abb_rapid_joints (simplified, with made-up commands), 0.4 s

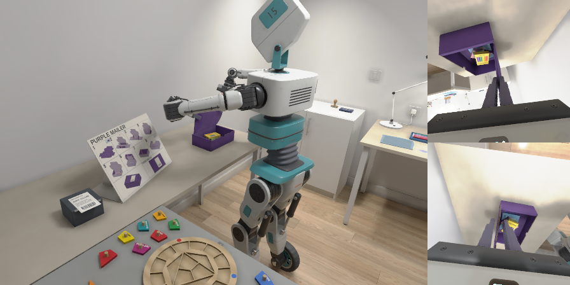R joints 89 29 -93 63 -71 73 -70, 599 -122 179, 3 38 -92, -98 -17 -10, 24. L joints 71 49 -84 84 -48 45 -76, 559 90 178, 19 -83 -53, 98 16 10, 7. Torso joints 392. Base. Camera -733 1110 734, 68 -61 -40, -65 -76 4
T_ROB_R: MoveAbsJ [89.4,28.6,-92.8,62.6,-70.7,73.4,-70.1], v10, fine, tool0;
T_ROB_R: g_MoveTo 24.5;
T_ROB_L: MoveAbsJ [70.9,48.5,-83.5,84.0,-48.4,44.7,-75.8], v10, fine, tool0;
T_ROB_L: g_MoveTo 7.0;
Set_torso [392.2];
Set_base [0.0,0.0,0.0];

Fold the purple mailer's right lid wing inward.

T_ROB_R: MoveAbsJ [89.2,39.1,-93.3,75.3,-73.0,68.8,-69.3], v150, fine, tool0;
T_ROB_L: MoveAbsJ [70.9,48.1,-83.4,83.1,-47.9,45.4,-75.7], v10, fine, tool0;
T_ROB_L: g_MoveTo 0.5;
Set_base [-0.2,-0.1,0.0];
